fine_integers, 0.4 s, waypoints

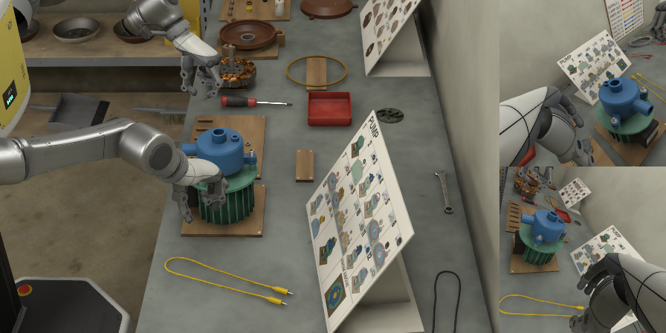R 582 -328 229, 1 0 -100, 70 71 0, 44, tips 14 21 134, 25 80 135, 6 81 135, -11 43 71. L 539 92 234, -2 -19 -98, -95 30 -3, 11, tips 17 -31 122, 18 -71 124, 7 -47 80, -11 -44 71. Base. Camera 798 -1569 1246, -7 80 -59, 100 6 -4
58224,-32786,22857,11937,28985,10,4353,1371,2089,13392,2528,8031,13530,646,8094,13542,-1077,4345,7133,53932,9161,23374,17708,-24277,2063,1104,1652,-3148,12238,1776,-7053,12389,681,-4691,7985,-1064,-4359,7132,0,0,0

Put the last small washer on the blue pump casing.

58219,-32771,22810,11942,28988,-6,4397,1357,2102,13391,2526,8034,13528,643,8078,13537,-1074,4349,7063,53100,19702,12612,18392,-21107,4268,1113,1659,-3108,12240,1790,-7030,12384,672,-4686,7932,-1068,-4361,7186,-1,0,-1
